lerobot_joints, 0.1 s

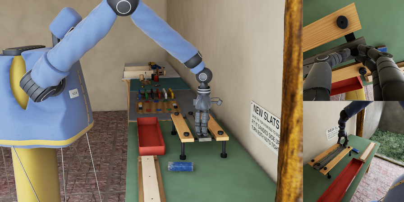R joints 132 8 -146 98 -37 36 -86, 813 -57 139, 0 0 -100, -15 -99 0, 16, tips 0 -19 176, 15 20 178, -15 18 177. Torso joints 599. Base. Camera 925 -1608 650, -22 95 -23, 97 22 -3
{"j1.pos": 132.2, "j2.pos": 7.6, "j3.pos": -146.2, "j4.pos": 97.7, "j5.pos": -37.0, "j6.pos": 35.5, "j7.pos": -85.6, "grip.pos": 10, "thumb_x.pos": 0.0, "thumb_y.pos": -19.5, "thumb_z.pos": 176.0, "index_x.pos": 15.2, "index_y.pos": 20.2, "index_z.pos": 177.6, "middle_x.pos": -15.2, "middle_y.pos": 17.5, "middle_z.pos": 177.4, "t1.pos": 599.0, "forward.pos": 0.0, "left.pos": 0.0, "turn_left.pos": 0.0}

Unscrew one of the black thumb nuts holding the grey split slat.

{"j1.pos": 132.4, "j2.pos": 7.5, "j3.pos": -146.4, "j4.pos": 97.8, "j5.pos": -36.6, "j6.pos": 35.7, "j7.pos": -108.4, "grip.pos": 1, "thumb_x.pos": 0.0, "thumb_y.pos": -5.5, "thumb_z.pos": 170.5, "index_x.pos": 15.2, "index_y.pos": 8.9, "index_z.pos": 173.8, "middle_x.pos": -15.2, "middle_y.pos": 8.7, "middle_z.pos": 174.3, "t1.pos": 597.7, "forward.pos": 0.0, "left.pos": 0.0, "turn_left.pos": 0.0}
